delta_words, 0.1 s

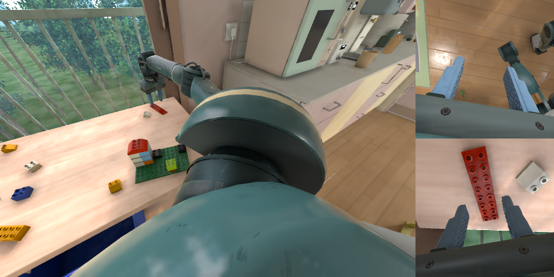R -277 383 671, -12 99 11, -66 0 -75, 46. L -404 218 -140, -1 100 0, 87 1 50, 54. Base. Head -71 45. Camera 439, 0 71 71, 100 0 0

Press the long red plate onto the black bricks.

R left 2 down 8 away 3 tipaway 0 L right 0 B500500500
